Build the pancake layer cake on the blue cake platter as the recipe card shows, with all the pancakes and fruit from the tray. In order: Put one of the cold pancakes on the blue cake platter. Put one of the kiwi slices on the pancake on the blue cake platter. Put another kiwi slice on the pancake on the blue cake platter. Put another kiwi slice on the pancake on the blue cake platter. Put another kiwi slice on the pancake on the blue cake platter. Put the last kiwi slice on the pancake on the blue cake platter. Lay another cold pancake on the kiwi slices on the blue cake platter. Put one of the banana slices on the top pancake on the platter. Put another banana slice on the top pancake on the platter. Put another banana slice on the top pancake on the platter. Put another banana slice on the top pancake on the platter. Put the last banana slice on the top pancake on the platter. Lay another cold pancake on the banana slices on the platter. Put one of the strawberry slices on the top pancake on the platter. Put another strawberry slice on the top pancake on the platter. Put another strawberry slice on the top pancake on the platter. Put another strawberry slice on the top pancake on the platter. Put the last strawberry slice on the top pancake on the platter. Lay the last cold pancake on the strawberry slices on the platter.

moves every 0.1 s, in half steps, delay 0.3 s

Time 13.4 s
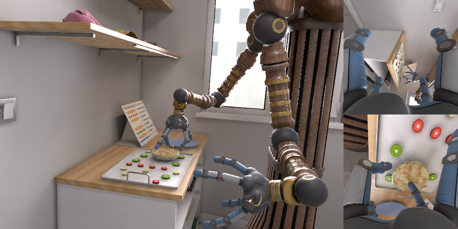C509 R510606628493600507428490569072t500454679i644500659m500546679r354500657e579546705 L539595461416525549449433447195t500610679i610500679m500390679r390500679e620566528

R480504498503534502500e490510469
R478502499503536502500e492512466
R480504498503536502500e493512464
R480504498502536504500e491510467
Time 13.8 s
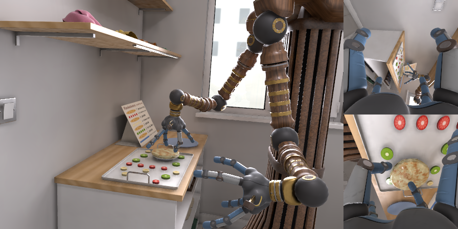C509 R505607628494599511449488585072t500454679i644500659m500546679r354500657e579550697 L539595461416525549449433447195t500610679i610500679m500390679r390500679e620566528

R480504498502534504500
R481504501503534502500
R484502500502536501500
R488500500502534501500
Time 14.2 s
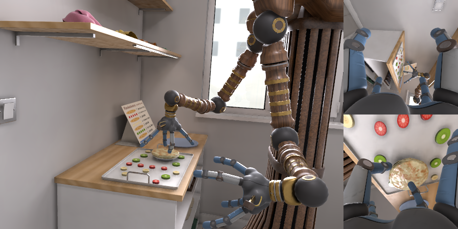C509 R500608627497599514475485596072t500454679i644500659m500546679r354500657e577553689 L539595461416525549449433447195t500610679i610500679m500390679r390500679e620566528

R493500500503530502500
R498500499503522502500e493502489
R502500501502512501500
R501498503
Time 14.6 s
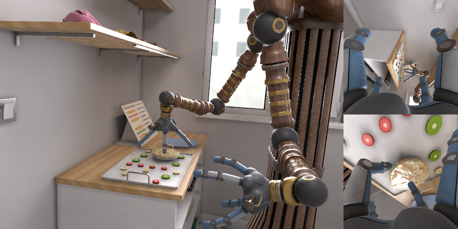C509 R496608627501599517501483599072t500454679i644500659m500546679r354500657e575554682 L539595461416525549449433447195t500610679i610500679m500390679r390500679e620566528

hold
hold
R510504503499486502500
R518510505499474502500
R521514507500470500500
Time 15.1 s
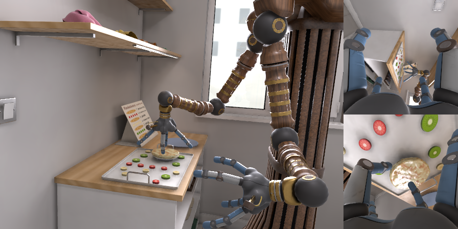C509 R496609627502598518509482598072t500454679i644500659m500546679r354500657e574555681 L539595461416525549449433447195t500610679i610500679m500390679r390500679e620566528

R518514508500472500500e512496523
R510516510500484500500
R503518511
R501514510
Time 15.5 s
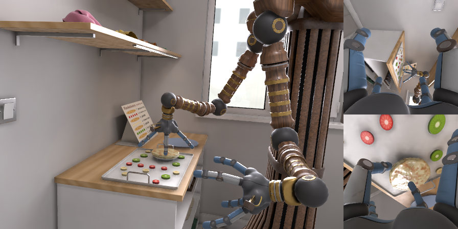C509 R499611627498598517494483598072t500454679i644500659m500546679r354500657e577555683 L539595461416525549449433447195t500610679i610500679m500390679r390500679e620566528

R500510509
R500506509
R501502510
R502498513
